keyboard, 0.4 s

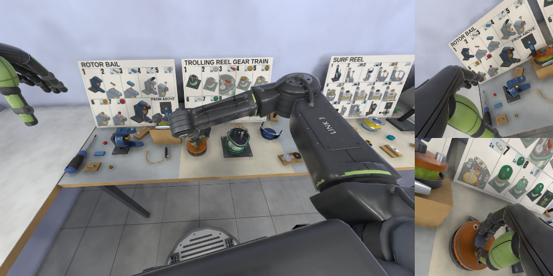R -45 453 373, -1 100 -1, 37 1 93, 15, tips 12 32 124, 24 62 125, 6 61 124, -10 42 56, -22 42 51. L -341 170 251, 0 100 0, 22 0 -98, 96, tips 15 12 123, 21 -106 124, 4 -106 125, -13 -107 122, -28 -104 102. Base. Camera 500, 0 75 66, 100 0 0

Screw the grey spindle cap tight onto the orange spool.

R> f1 e1 x15 thumb -1 1 0 ring 0 1 -1
